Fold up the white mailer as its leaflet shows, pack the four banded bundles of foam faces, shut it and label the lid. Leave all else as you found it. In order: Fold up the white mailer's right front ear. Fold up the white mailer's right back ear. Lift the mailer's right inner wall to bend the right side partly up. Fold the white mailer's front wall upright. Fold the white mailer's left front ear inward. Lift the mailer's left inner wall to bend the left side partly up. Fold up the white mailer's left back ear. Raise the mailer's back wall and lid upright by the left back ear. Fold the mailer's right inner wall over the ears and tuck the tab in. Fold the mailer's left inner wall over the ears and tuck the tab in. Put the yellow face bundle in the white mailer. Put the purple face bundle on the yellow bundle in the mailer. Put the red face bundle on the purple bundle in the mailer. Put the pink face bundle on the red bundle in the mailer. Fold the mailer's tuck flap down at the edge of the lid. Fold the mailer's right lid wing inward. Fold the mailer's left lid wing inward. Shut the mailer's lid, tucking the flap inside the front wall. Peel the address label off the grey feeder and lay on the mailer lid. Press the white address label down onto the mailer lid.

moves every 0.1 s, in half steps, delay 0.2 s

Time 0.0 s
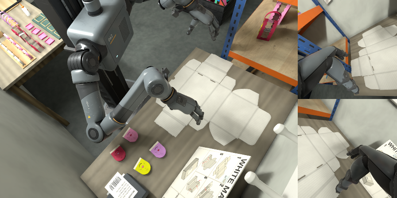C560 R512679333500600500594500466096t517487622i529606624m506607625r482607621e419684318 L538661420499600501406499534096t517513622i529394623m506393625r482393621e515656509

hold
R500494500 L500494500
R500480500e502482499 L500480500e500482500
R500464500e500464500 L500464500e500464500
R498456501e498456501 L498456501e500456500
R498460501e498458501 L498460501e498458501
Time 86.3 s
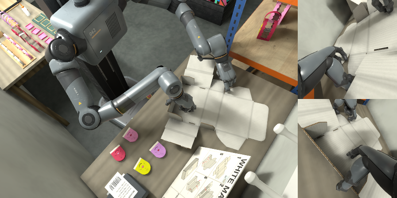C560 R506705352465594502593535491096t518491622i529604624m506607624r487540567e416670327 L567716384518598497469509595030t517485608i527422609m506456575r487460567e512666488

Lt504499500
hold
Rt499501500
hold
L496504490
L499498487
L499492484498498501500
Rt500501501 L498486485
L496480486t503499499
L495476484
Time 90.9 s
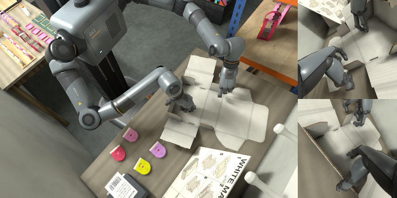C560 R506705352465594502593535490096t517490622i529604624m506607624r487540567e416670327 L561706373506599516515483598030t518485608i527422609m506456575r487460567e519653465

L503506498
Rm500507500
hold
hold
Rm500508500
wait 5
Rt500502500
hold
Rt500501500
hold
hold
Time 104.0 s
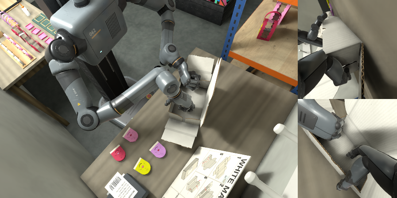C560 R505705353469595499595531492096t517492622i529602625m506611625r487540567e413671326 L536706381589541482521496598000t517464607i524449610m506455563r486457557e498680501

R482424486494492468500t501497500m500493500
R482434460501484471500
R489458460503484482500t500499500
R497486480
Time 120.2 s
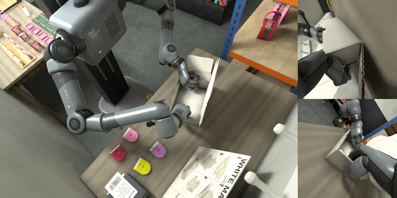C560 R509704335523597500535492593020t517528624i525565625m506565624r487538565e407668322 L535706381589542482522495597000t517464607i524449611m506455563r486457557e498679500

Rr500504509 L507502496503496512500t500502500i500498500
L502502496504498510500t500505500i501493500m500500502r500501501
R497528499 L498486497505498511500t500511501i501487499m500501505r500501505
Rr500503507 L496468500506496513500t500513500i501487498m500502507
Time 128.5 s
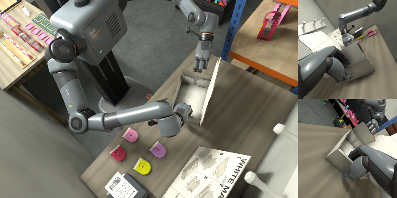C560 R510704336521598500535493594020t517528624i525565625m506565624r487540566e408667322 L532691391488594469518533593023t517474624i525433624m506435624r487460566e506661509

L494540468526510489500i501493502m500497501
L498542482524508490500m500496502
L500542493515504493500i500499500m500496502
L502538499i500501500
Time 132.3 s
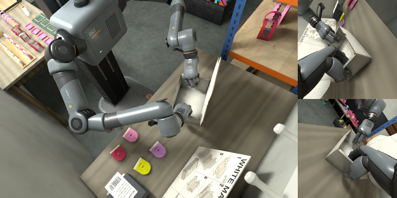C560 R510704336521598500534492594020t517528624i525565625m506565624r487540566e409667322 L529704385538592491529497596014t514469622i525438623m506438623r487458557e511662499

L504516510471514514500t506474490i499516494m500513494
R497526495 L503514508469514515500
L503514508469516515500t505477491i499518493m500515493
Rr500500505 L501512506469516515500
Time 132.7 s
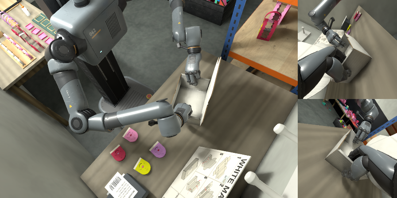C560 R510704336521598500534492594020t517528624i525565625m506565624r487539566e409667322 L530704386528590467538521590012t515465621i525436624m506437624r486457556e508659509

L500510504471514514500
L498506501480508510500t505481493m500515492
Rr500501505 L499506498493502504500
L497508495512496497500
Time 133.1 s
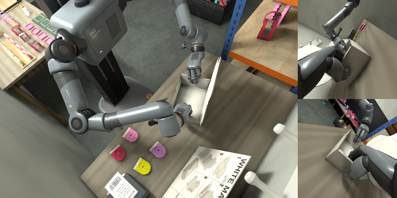C560 R510704336521598500534492594020t517528624i525565625m506565624r487539566e408667322 L530704387517583447543541580008t515462620i525438624m506438624r486457556e505659513

L496508493526490493500
L495510492530488491500
L494510490531486490500e519482481
L495512489531486490500e513506475
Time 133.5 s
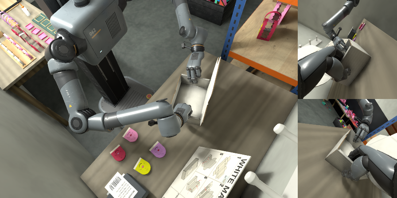C560 R510704336521598500535492594020t517528624i525565625m506565624r487540566e408667322 L530705387519585451542537583004t515461620i525441623m506440623r486457556e508655512

Rr500501505 L496514490531486490500t504482493i499511496
L498516489533484489500
L499518491531484490500t505480492m500509496
L501516494520490494500
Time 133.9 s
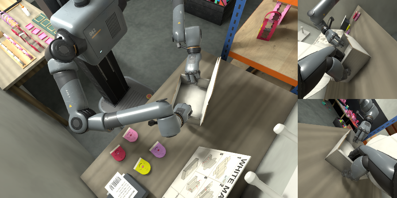C560 R510704336521598500535492594020t517528624i525565625m506565624r487540566e409667322 L530704386531591474536514592004t515463621i524443622m506442621r486457556e511653507

L502516496
hold
Lt505478491i499507497
hold
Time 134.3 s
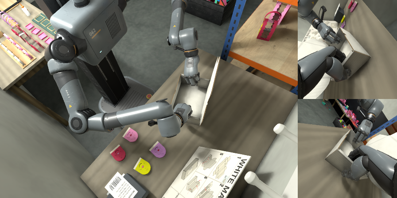C560 R510704336521598500535492593020t517528624i525565625m506565624r487540566e409667322 L530704386537592489530499595004t515464621i524444622m506443621r486457556e513655501

L503518498506498501500t503485495i500505498m500505498
L502520492518492496500t501497499i500501500m500501500
L500520486526488493500t500501500i500499500m500499500
Lm500499500
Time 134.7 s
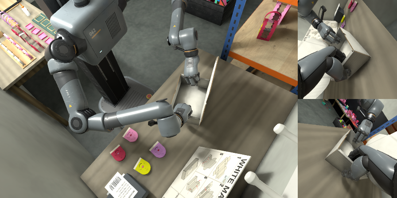C560 R510704336521598500535492593020t517528624i525565625m506565624r487540566e409667322 L530705386537592490529498596004t515464621i524444621m506443621r486457556e514655501

Rr500500505 L501508494504498500500
Li500501500
Lt501495499i500502500
hold
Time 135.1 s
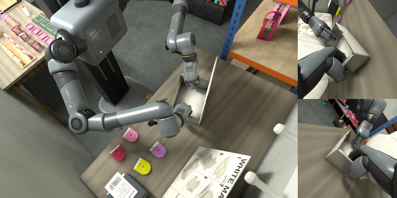C560 R510704336521598500535492593020t517528624i525565625m506565624r487540566e408667322 L529707385541591503524486596010t514469622i524443621m506442621r486457556e515657494

Lt503500501i501492503m500494503r500503510
L503504498t504494499i500495502m500497502r500503509
L503504501t505483496i500501500m500504500r500501505
L504504502t505471489i499511496m500512495r500499498
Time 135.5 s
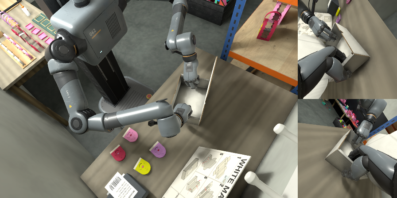C560 R510704336521598500535492594020t517528624i525565625m506565624r487540566e408667322 L529707385541591503524486596013t515469622i525441623m506439623r487459561e515657494

Lt505470487i499512495m500512494
Lt505471487i499511496m500512495r500500497
Rr500500505 L503506501r500500497
L504504502t505472487
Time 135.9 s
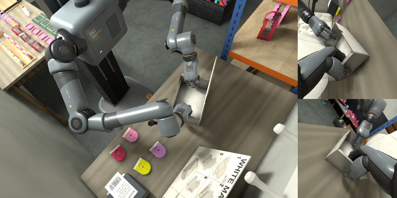C560 R510704336521598500535492594020t517528624i525565625m506565624r487540566e408667322 L530707386541591503524486596004t516464622i524443622m506443622r487459561e515657495

L504506502m500512494r500499497
Li499512495
hold
hold
hold
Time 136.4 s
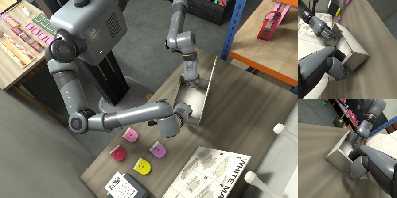C560 R510704336521598500535492594020t517528624i525565625m506565624r487540566e408667322 L530706386541591503525486596004t516463622i524443623m506442623r487458557e515656496

hold
L503506501503498501500
hold
Rr500499506
hold
L503506501499500503500
R498526497r500500505 L504504500496502509500
L504504500492504514500
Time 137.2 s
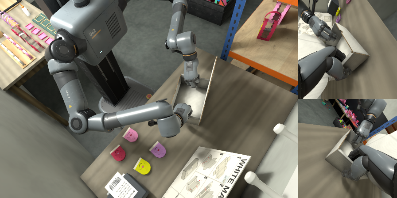C560 R510704336521598500535492594020t517528624i525565625m506565624r487539566e408667322 L530706386541591503524486596004t516463622i524443623m506442623r487458557e515656495

L503504498491504515500
Rr500501505 L502502496490504518500
L502502496490506518500
R497526495 L501504494490506518500
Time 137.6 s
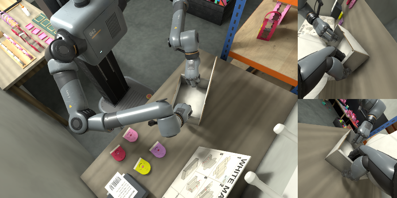C560 R510704336521598500535492594020t517528624i525565625m506565624r487539566e408667322 L530706386534594497528493596004t516463622i524443623m506442623r487458557e515656498

L501504494490504518500
L504506495490502518500
Rr500502505 L504510495496502517500
L503514493501500513500t506470486i499509496
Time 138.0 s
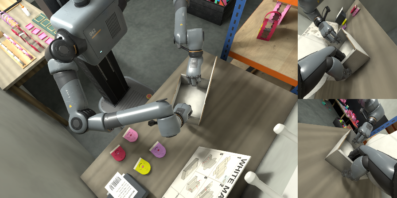C560 R510704336521598500535492594020t517528624i525565625m506565624r487539566e408667322 L530706386522597489532503595004t516464622i524444623m506444622r486457557e514654500

hold
Lt506470486
hold
hold
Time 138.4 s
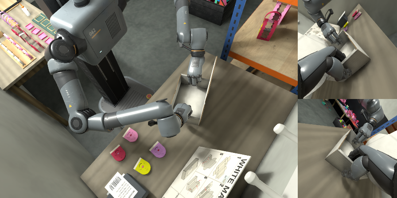C560 R510704336521598500535492593020t517528624i525565625m506565624r487540566e409667322 L530706386517598487532507594004t516465622i524445622m506445622r486457556e514654500

L502522496t504479492i500505498m500506497r500500501
L504528495t501495499i500501500m500502500
Rr500500505 L504530495t500501500i500499500m500499500
Lt500501500i500498500m500498500
L503528498t500500499i500497500m500497500r500500501
Lt500500499i500497500m500497500
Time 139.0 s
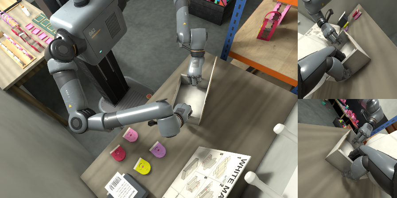C560 R510704336521598500535492593020t517528624i525565625m506565624r487540566e409667322 L530706385517598486532507594007t515468623i524445623m506445622r486457556e514654500

Lt501500499i500497500m500497500
R499526498 L504524502i500499500
Lm500498500
L506528501
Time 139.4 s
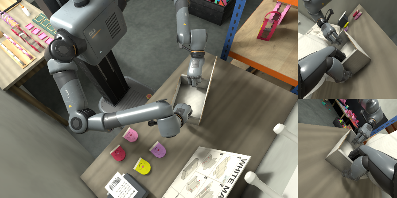C560 R510704336521598500535492593020t517528624i525565625m506565624r487540567e409667322 L529707385517598486532508594014t515471623i525441622m506441622r486457554e514655500

L506530501r500500503
hold
Rr500499504
Lt500498499
Lr500499504
R498524497501500506500t500504500i500496500m500498501r500500502 L504526502504498510500t502501501i500496502m500498502r500502514
R496516498509500514500t500506500i499494500m500496501r500501501 L502516503504498518500t501502501i500498502m500501502r500502513
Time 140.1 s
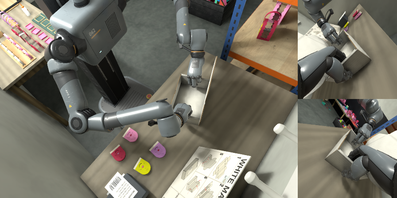C560 R510704336521598500535492593020t517528624i525565625m506565624r487539566e409667322 L530707385517597486532508594015t515471622i525441622m506439622r486457554e514655500

R496506498514498519500t500506500m500496501 L500504504504500526500i500499502
R496498498517498523500t500506500i499494500m500494500 L500496504505500530500t500501501i500503501m500504501r500500507
R497492499515500521500t500505500i499494500m500494500r500500501 L499490503502500529500i500505500m500504500
R497494499511500514500t500501499m500494499 L500492500501500521500i499506499m500505500
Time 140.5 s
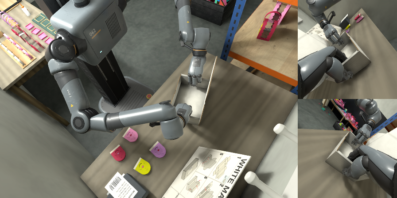C560 R509703337513599507534489593010t517534624i525559625m506561625r487540566e411666322 L529705385507599486531511594017t516473623i525439625m506440624r487460563e514654500

Rt501505498i500496498m500497498 Li499506500m500505500
Rt502514496i499493497m500495497r500500498 L498498501i500505500m500505500
Rt503521493i499491496m500493496r500500497 L498500501t500497500i500503500m500501500
R502500499t503522492i499490496m500491496 Lt501492498i500502498m500502498r500500499
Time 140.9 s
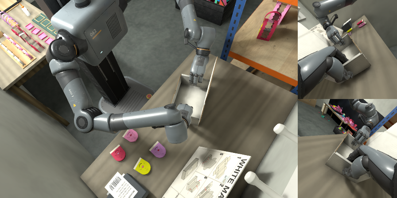C560 R509702337505599513535486592006t516534624i524557625m506557625r487540566e415665323 L528703385495599486529514595012t516474624i524445625m506444625r487459566e515654499

R500500500t502520492i499489495r500500497 L499502503t501486497i500504498m500505497r500500497
R486500504500502500500r500500497 L490500504500502500500t502481494i499507496m500508495
R468500506500504500500t503519493m500491495 L476500503500504500500i499508497m500508496r500500497
R449500509500508500500i499489496r500500497 L460500504500506500500t502482494i499509496m500510495r500500497
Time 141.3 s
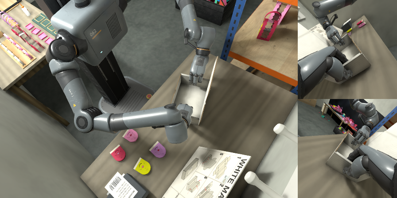C560 R508702337504599513536486592004t516537623i524557625m506558625r487540563e415664323 L528703386495599487529514595006t517468623i524446624m506446624r487459565e515653499

R438500510500508500500 L451500505500508500500r500500497
R444500509500508500500 L457500506500508500500r500500497
R459500507r500501498 L467500504m500509496r500500497
R479502504 L483502503500502500500
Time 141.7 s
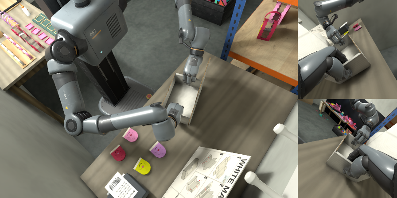C560 R498702338505599512540487591004t516537623i524557625m506558624r487540559e403667320 L519703386494599487534514593004t516468623i524447624m506446624r487459561e514654501

Lr500499497
Rr500501499
hold
Lm500510495r500499499
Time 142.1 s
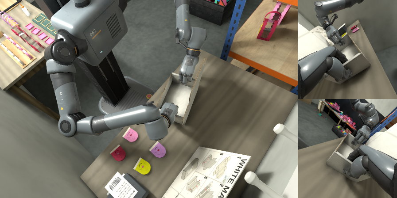C560 R494702339505599512542487590004t516537623i524557625m506558624r487541558e397668320 L516703387494599487536514592004t516467623i524447624m506446624r487459558e514654502

L500500500
R500500500500502500500t501510497i500494498m500495498 Lt501491498i500505499m500505498
Rt500501500i500499500m500499500 Lt500499500i500499500m500500501r500501500
Rt500499500i500501500m500501500 Lt500501500m500499500
R499500498t500499500i500502500m500502500 L499500498t500501500i500498500m500498500
Rt500498499i500502499m500502499 Lt500502500i500498500m500498499
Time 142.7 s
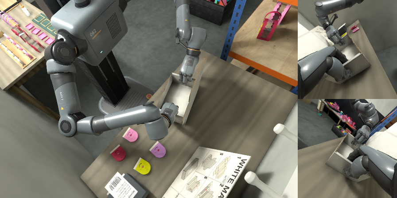C560 R494702339505599512542487590005t516536624i524558625m506558625r487542557e397668320 L517703387494599487535514592006t516468623i524446624m506446625r486458557e514654502

Rt500498500i500503500m500503500 L500500500t500502500i500497500m500497500
Rt501492500i501507500m500507500r500499504 Lt500507500i501491500m500490500r500501504
Rt501494500m500505500r500498506 Lt500505500i501491500m500491500r500501505
Rr500498506 Lt501502500r500500507
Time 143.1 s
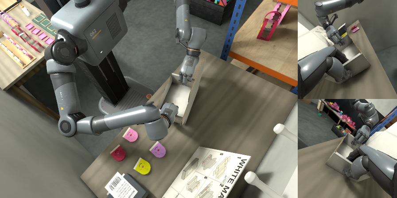C560 R494702339505599512542487590010t516534623i525560625m506561624r487542557e397668320 L516703387494599487535514592011t516470623i524444624m506443625r487459557e514654502

Ri500501500r500499505 Lt501498500r500500506
Rr500500504 Lr500500505
R501500502 Li500499500
hold
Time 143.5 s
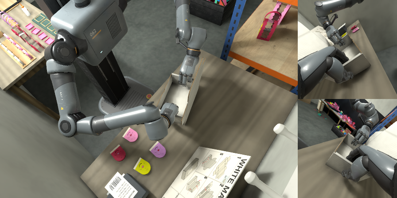C560 R494702339505599512542487590022t517528623i525566625m506566625r487540564e397668320 L517703387494599487535514592023t517474623i525435624m506434625r487459564e514654502

hold
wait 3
R497498499 L498498504
R496498500
R498498501
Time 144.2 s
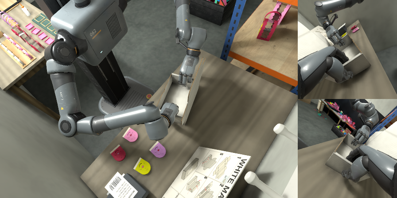C560 R494702339505599512542487590022t517528623i525566625m506566625r487540566e397668320 L517703387494599487535514592022t517473623i525434624m506434625r487460566e514654502

hold
R500500500
Rt500497500i500502500m500502500 L500500500t500503500i500497500m500497500
R500490500498500501500t500493500i501507500m500507500 L497490499503500498500t500507500i501493500m500493500
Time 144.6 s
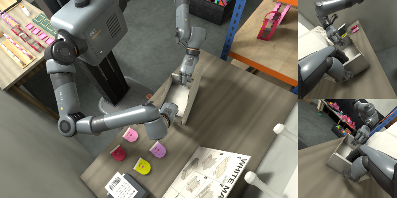C560 R493702339505599512542487590022t517528623i525566625m506566625r487540566e397668320 L516703387494599487535514592022t517473623i525434624m506434625r487460566e514654502

R503478501494500501500 L496478498507500496500
R503462501489500505500 L498462497511500495500
R501450502487500506500e512468485 L499450498513500494500e517468485
R499442503487500506500 L497442499513500494500e517462482
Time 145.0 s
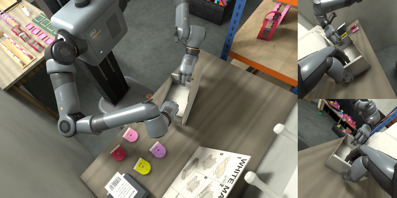C560 R494699339504599509542490590034t517522623i526572625m506572625r487540566e397667319 L516700387496599490536510593034t517479623i526428624m506428625r487460566e514652501

R499442503489500505500 L497444499513500494500
R501462502493500504500 L499464498
L500486500
hold
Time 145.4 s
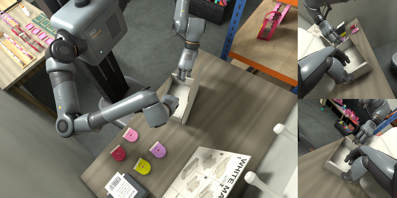C560 R494687339501600500543499590035t517521623i526573625m506573625r487540566e400660316 L516689387500600500536500593036t517479623i526427624m506427625r487460566e518646498

hold
R498498501
R498492501 L500494500
R500482500e500480500 L500482500e501482497
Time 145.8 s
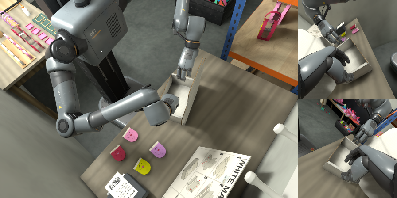C560 R494687339500600500543500590035t517521623i526573625m506573625r487540566e401659316 L516688387500600500536500593036t517479623i526427624m506427625r487460566e518645497

R500468500e500464500 L500468500e499466498
R500456500e500454500 L500456500e500456500
R498448501e502454499 L498448501e502454499
R500446500e502454499 L500446500e502452499
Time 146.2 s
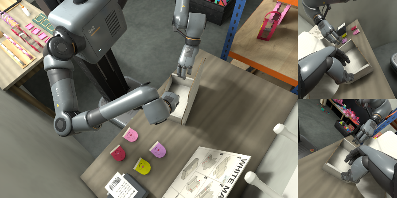C560 R494681339500600500543500590035t517521623i526573625m506573625r487540566e401655316 L516683387500600500536500593036t517479623i526427624m506427625r487460566e518641497

R500452500e502456499 L500452500e502454499
R500460500e500460500 L500460500e500460500
R500462500e500460500 L500462500e500462500
R500462500e500462500 L500462500e500462500
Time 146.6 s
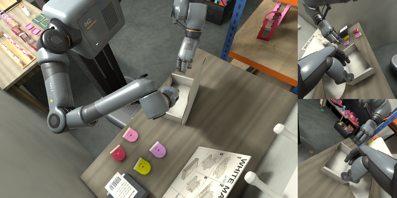C560 R494670339500600500543500590035t517521623i526573625m506573625r487540566e401646316 L516672387500600500536500593036t517479623i526427624m506427625r487460566e518631497

R500464500e500462500 L500464500e500462500
R500464500e500462500 L498464501e500462500
R500462500e500462500 L500460500e500462500
R500462500e500462500 L500462500e499462498
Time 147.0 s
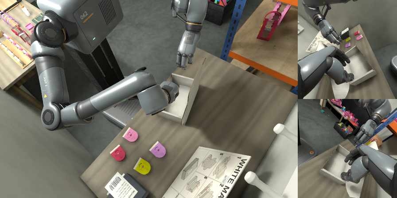C560 R494662339500600500543500590035t517521623i526573625m506573625r487540566e401637316 L516664387500600500536500593036t517479623i526427624m506427625r487460566e518623497

R498464501e498462501 L500464500e499462498
R500468500e498462501 L500470500e500462500
R500480500e498474501 L500480500e500474500
hold
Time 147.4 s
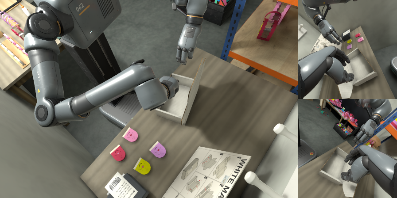C560 R494654339500600500543500590035t517521623i526573625m506573625r487540566e401629316 L516656387500600500536500593036t517479623i526427624m506427625r487460566e518615497

hold
hold
hold
L498498501
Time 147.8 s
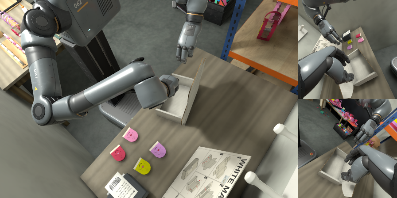C560 R494653339500600500543500590035t517521623i526573625m506573625r487540566e401626316 L516654387500600500536500593036t517479623i526427624m506427625r487460566e518611497

Re501510506
Re510534520
Re520556535
Re527564542
Re530560547
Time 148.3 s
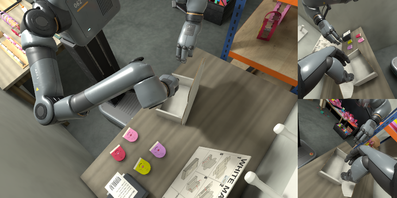C560 R494653339500600500543500590035t517521623i526573625m506573625r487540566e401629318 L516654387500600500536500593036t517479623i526427624m506427625r487460566e518611497

Re533556553
Re537550555
Re539544558
Re543538561
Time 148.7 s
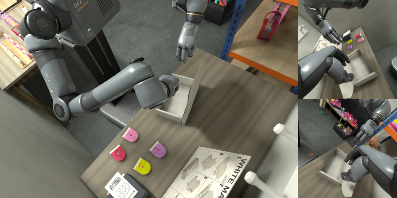C560 R494653339500600500543500590035t517521623i526573625m506573625r487540566e407642328 L516654387500600500536500593036t517479623i526427624m506427625r487460566e518611497

Re535526549
R499500503
hold
hold
